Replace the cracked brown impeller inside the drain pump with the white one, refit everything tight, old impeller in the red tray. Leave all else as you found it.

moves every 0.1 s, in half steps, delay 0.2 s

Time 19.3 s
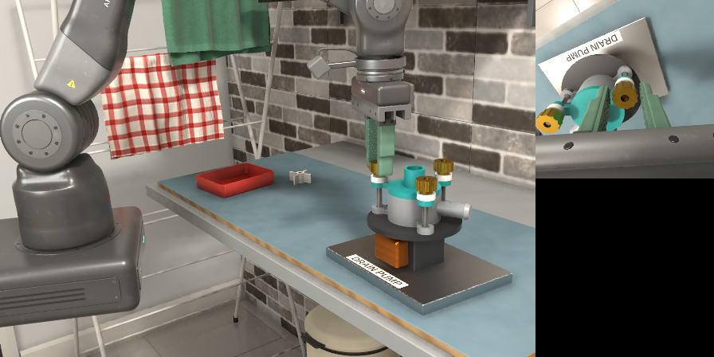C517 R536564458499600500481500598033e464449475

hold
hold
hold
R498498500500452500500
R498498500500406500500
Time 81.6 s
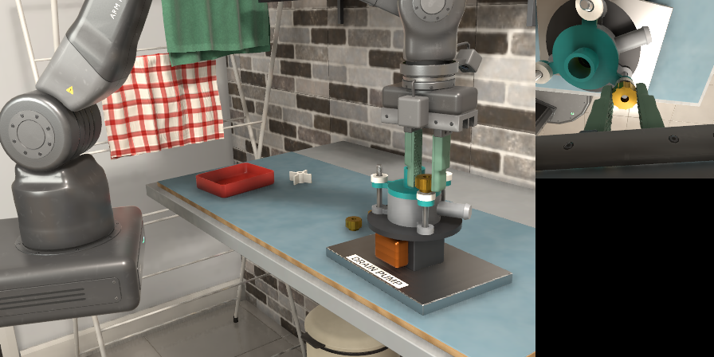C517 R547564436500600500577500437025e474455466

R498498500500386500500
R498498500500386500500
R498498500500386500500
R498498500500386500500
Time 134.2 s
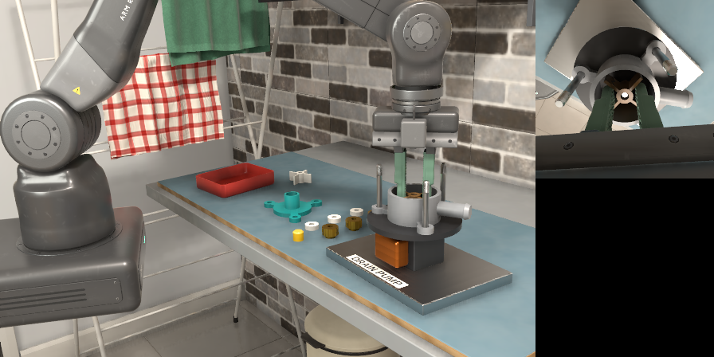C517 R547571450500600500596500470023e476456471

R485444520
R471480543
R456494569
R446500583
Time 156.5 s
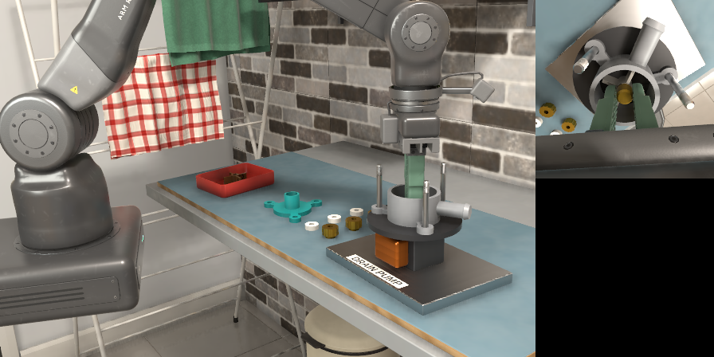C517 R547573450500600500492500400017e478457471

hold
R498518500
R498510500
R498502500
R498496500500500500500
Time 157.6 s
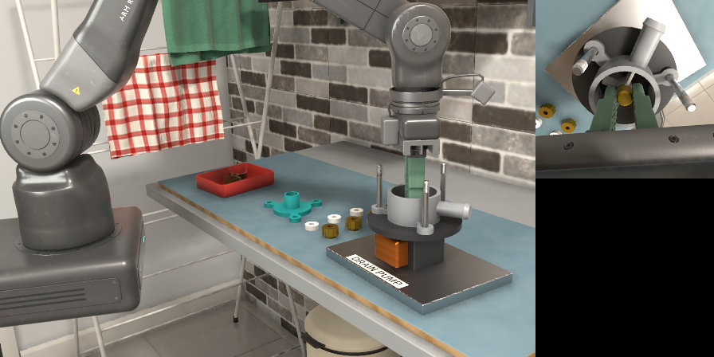C517 R547574450500600500492500400017e477457472

hold
hold
hold
hold
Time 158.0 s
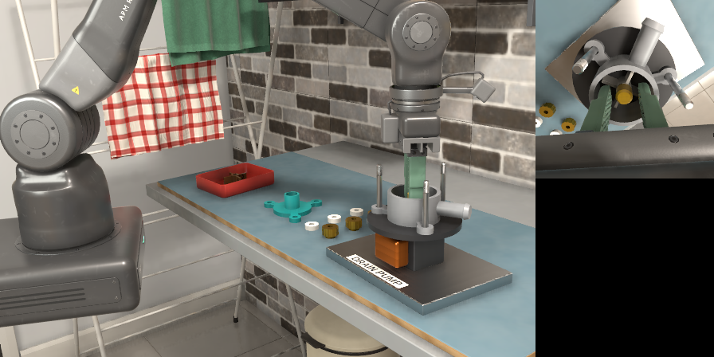C517 R547573450500600500492500400030e477457471

hold
R496478502
R496456502
R498432502
R494424506
R481440531
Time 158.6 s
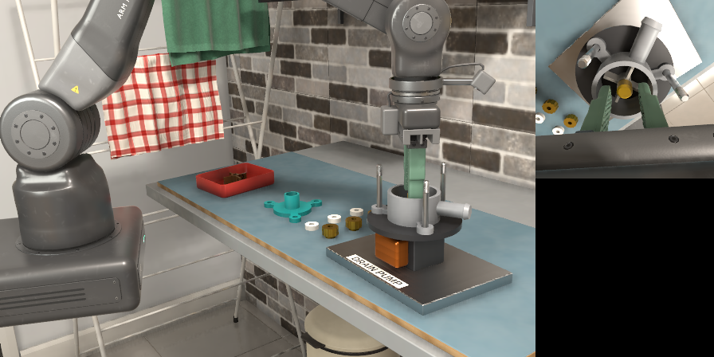C517 R546569450500600500492500400030e475455472

R464468559500500500514
R452490581
R444502590
R442516592
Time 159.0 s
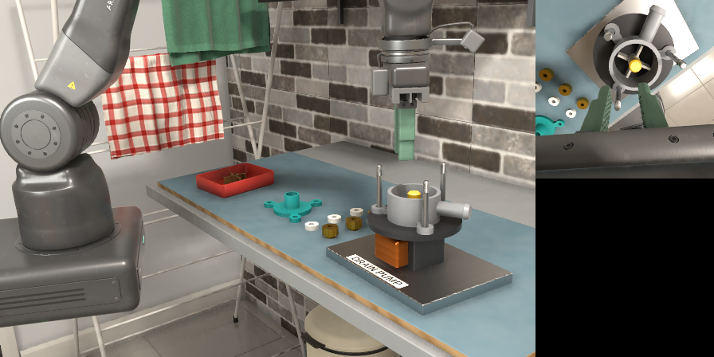C517 R543557456500600500492500400030e466450475

R444528590
R446540585
R448548583
R448550581
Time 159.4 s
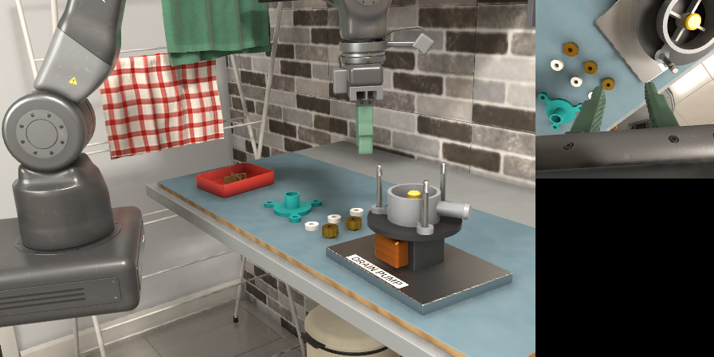C517 R531560475500600500492499400044e458445482

R448550581
R448548581
R448550581
R450550581
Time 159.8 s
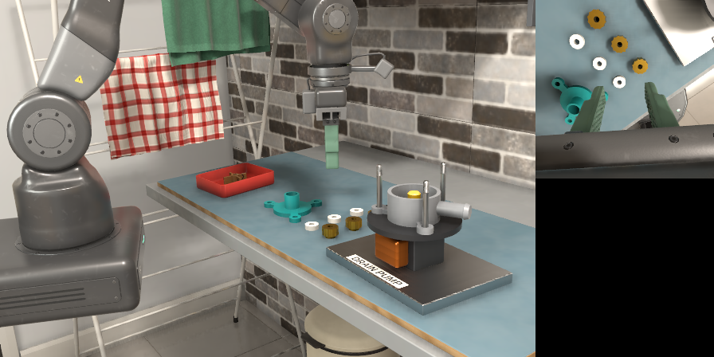C517 R521571493500600499492499400044e456446490

R452548579
R456542569
R463534553
R479524531
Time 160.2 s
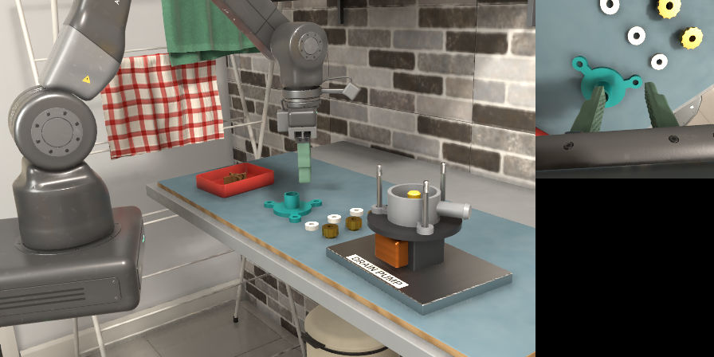C517 R510581510500600499492499400044e457448500

R492518510
hold
R500502498
hold
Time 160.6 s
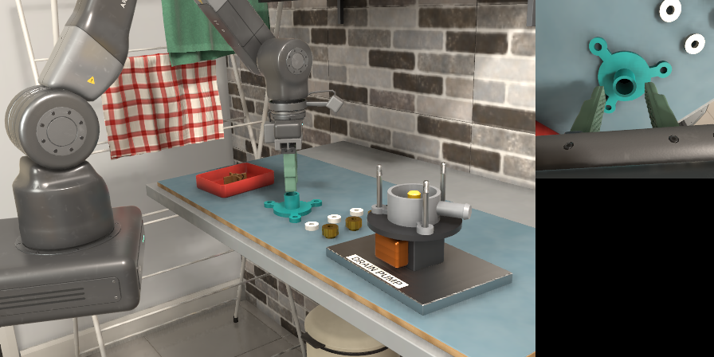C517 R505587518500600499492499400044e458450506

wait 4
R498500498
hold
hold
R500498498
R500502498
R498514498
R496528500
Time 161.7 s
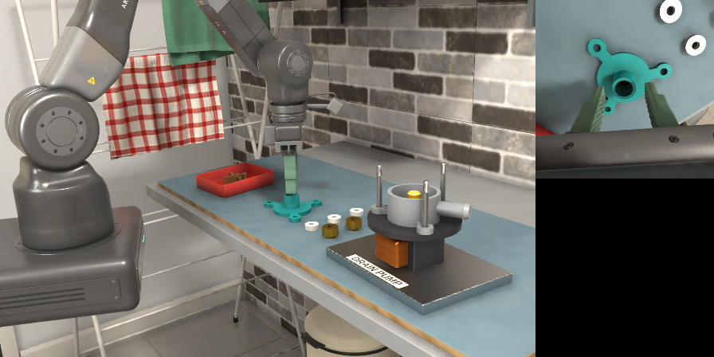C517 R506588518500600500492500400044e458450506

R498536500
R498534500
R498520500
hold
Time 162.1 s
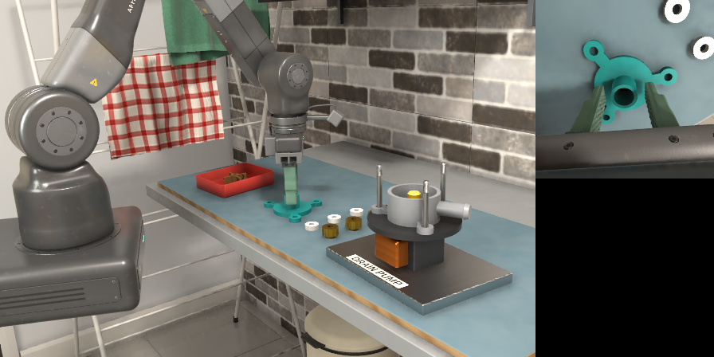C517 R505594518500600500492500400044e462453509

hold
R500498498500498498460
R500498498500498498460
R498498498500500500460
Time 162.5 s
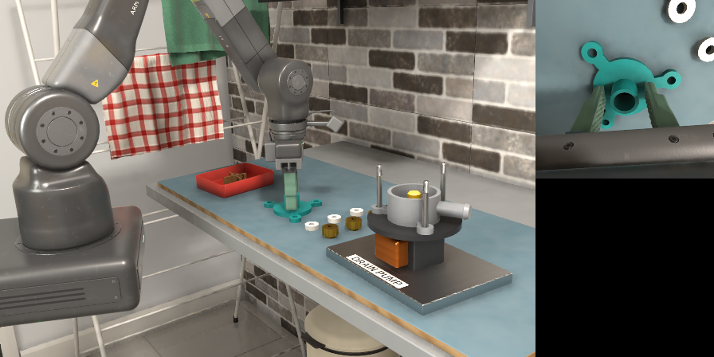C517 R505596518500600500492500400044e464455510

hold
R498500500500500500460
R498500500502500500490
R500500500502500500490
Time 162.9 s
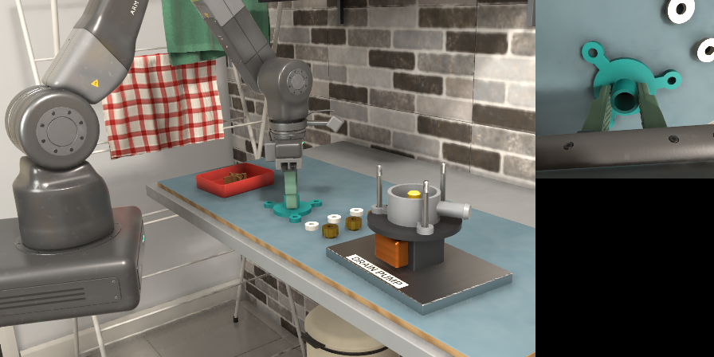C517 R505596518500600500493500400028e464455510

R500500498500500500490
hold
hold
hold
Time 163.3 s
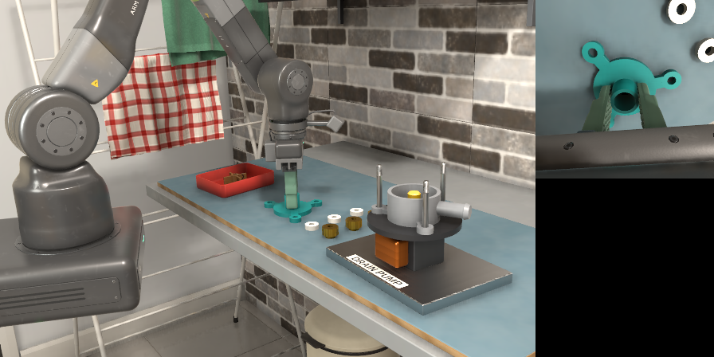C517 R505596518500600500493500400028e464455510

hold
R498480500
R500458498
R504432490
R511418476
R525420453
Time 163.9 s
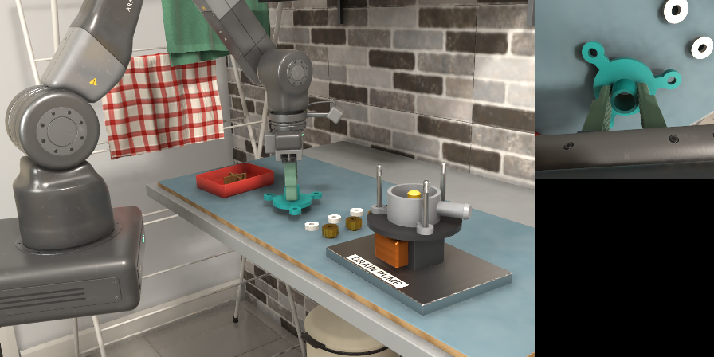C517 R505590518500600500493500400028e461452508

R538434435
R546442425
R546442423
R544442423
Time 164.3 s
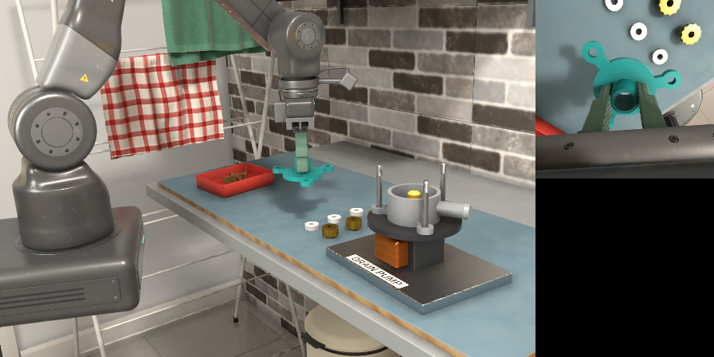C517 R512575507500600501493501400028e453446497

R544442425
R546444425
R546446423
R548454419
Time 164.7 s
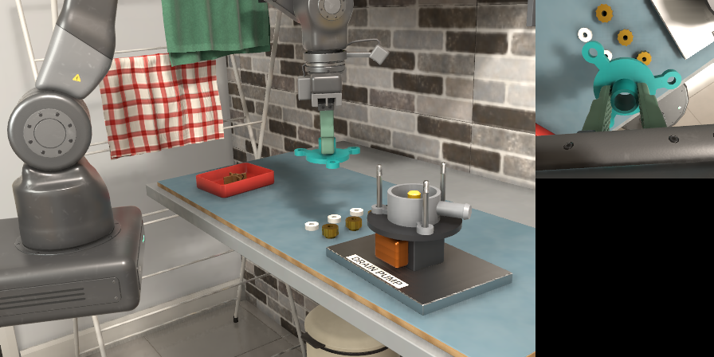C517 R522562491500600501493501400028e452443488

R550464415
R552480413
R552492411
R552498411
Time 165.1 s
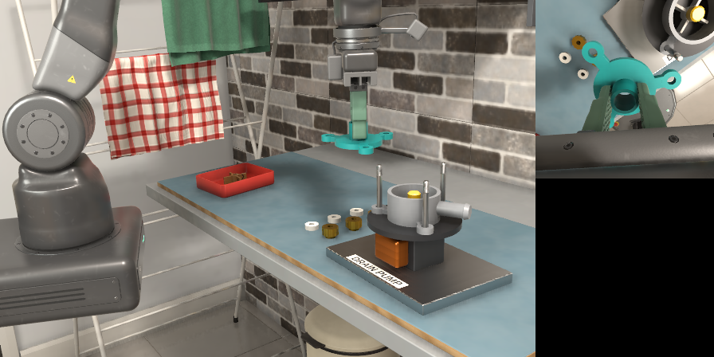C517 R532553473500600501493501400028e454444482

R550500415
R542506429
R531512447
R515514472
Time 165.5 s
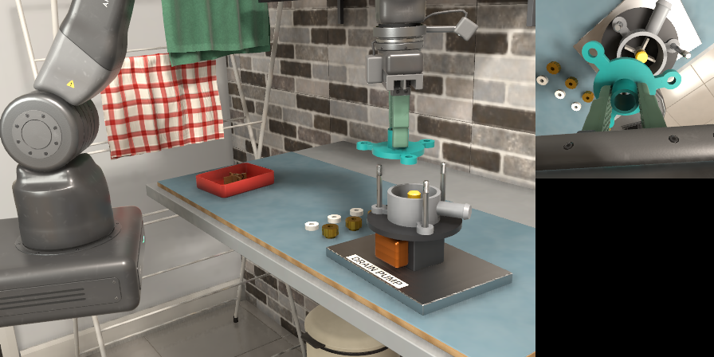C517 R544553455500600501493501400028e464449475

R504512492
R498506502
hold
hold
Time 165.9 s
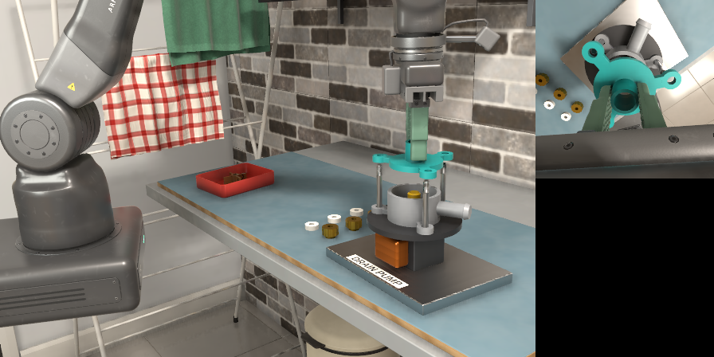C517 R547556449500600500493500400028e469452472

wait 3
R496498502
hold
R498498502
hold
hold
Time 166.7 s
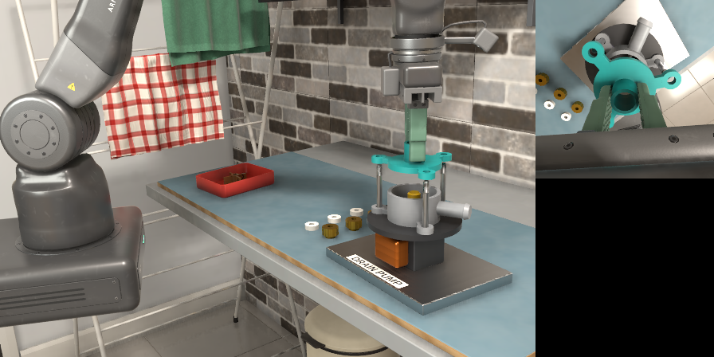C517 R547557450500600500493500400028e469452472

R498500502
R498504502
R498510502
R498516500
R498522500
R498528500
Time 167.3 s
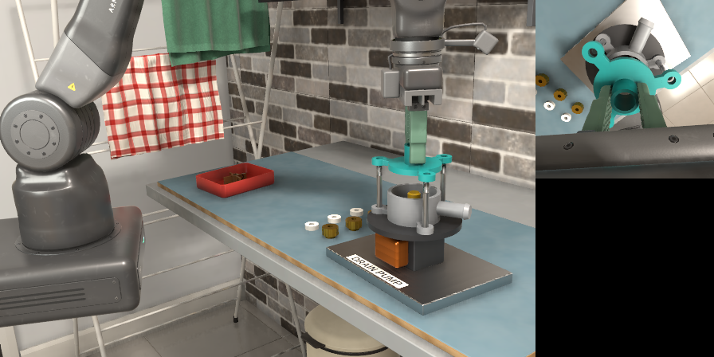C517 R547558450500600500493500400028e470452472

R498530500
R498526500
R498516500
hold
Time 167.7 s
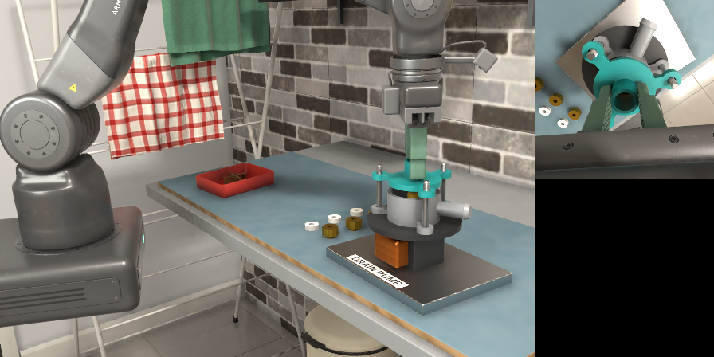C517 R547564450500600500493500400028e473454472

hold
R498500502500502500516
hold
hold
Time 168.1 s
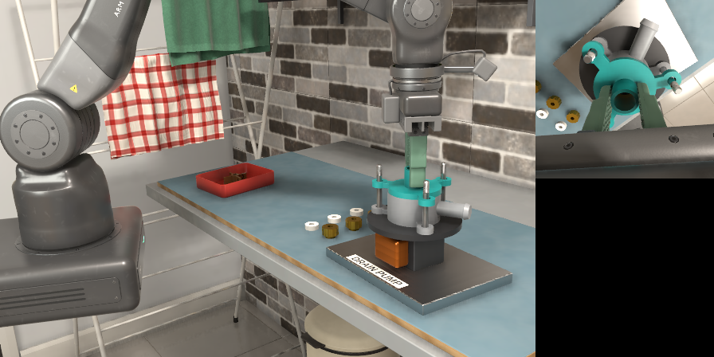C517 R547566450500600500493500400028e474454472

hold
hold
hold
hold
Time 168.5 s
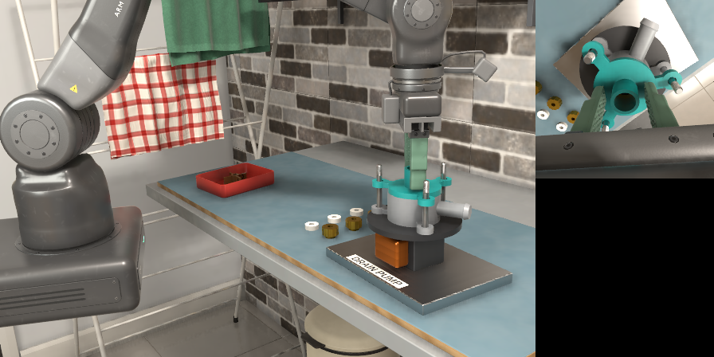C517 R547566450500600500492500400044e474455472

hold
R498476500
R496456504
R493452524
R487460550500500500494
R482478581
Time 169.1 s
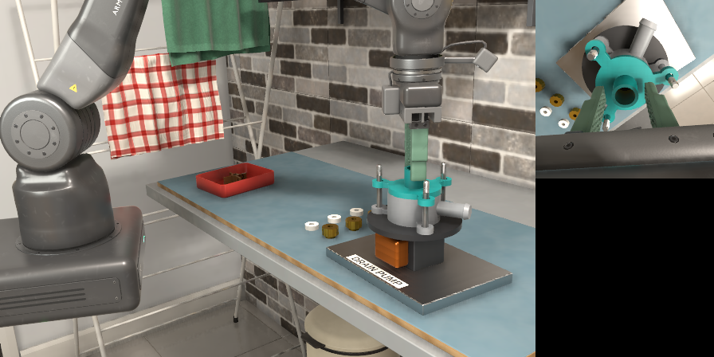C517 R547562450500600500492500400044e472453472

R477496599
R477518605
R477534603
R477550595
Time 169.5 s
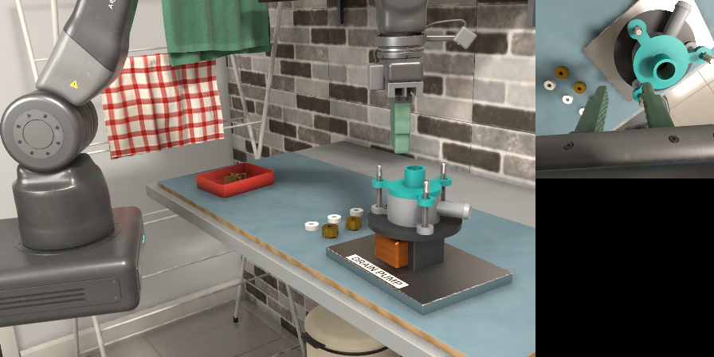C517 R544557465500600500492500400038e466449479

R478560589
R480566587
R480570585
R480570583
